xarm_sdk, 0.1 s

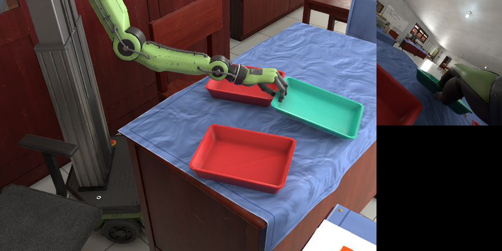R 654 -306 834, 54 -9 -84, 83 -13 55, 0, tips 17 41 124, 22 55 126, 8 52 124, -12 48 121. Camera 422 -1433 1621, -5 78 -62, 100 1 -7
arm.set_servo_cartesian([653.8, -306.4, 834.4, 146.6, 0.1, 81.1])
arm.set_gripper_position(0)
arm.move_thumb(16.9, 41.0, 123.6)
arm.move_index(21.7, 55.3, 125.7)
arm.move_middle(7.5, 51.8, 124.3)
arm.move_ring(-11.9, 47.9, 120.8)

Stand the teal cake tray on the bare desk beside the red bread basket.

arm.set_servo_cartesian([655.2, -304.4, 832.9, 149.2, 0.4, 80.4])
arm.move_thumb(14.5, 77.5, 103.4)
arm.move_index(18.6, 28.3, 111.2)
arm.move_middle(4.7, 37.8, 115.3)
arm.move_ring(-11.0, 42.6, 117.9)
